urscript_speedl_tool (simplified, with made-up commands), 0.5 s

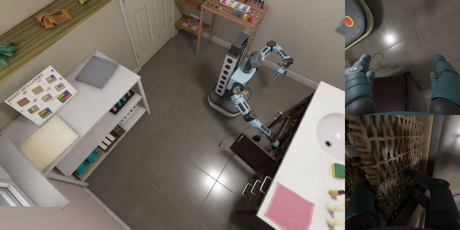R 1036 1969 575, 53 79 -30, -62 60 51, 24, tips 19 -22 130, 19 18 130, -19 18 130, -19 -17 130. L 1108 1699 1299, 2 100 -5, 92 0 40, 112, tips 19 66 131, 19 -66 131, -19 -66 131, -19 66 131. Base. Camera 2210, -3 90 44, 100 3 0

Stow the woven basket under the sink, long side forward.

right: speedl(in_tool([-0.002, -0.045, -0.058, 0.00, 0.00, 0.00]), a=5)
right: rq_move(239)
right: set_thumb([0.001, -0.006, 0.002])
right: set_index([0.000, 0.004, 0.001])
right: set_middle([0.000, 0.005, 0.002])
right: set_ring([0.000, -0.007, 0.002])
left: speedl(in_tool([-0.001, 0.001, 0.000, 0.00, 0.00, 0.00]), a=5)
left: rq_move(0)
left: set_thumb([0.000, 0.000, 0.000])
left: set_index([0.000, 0.000, 0.000])
left: set_middle([0.000, 0.000, 0.000])
left: set_ring([0.000, 0.000, 0.000])
set_base([0.000, 0.000, 0.000])
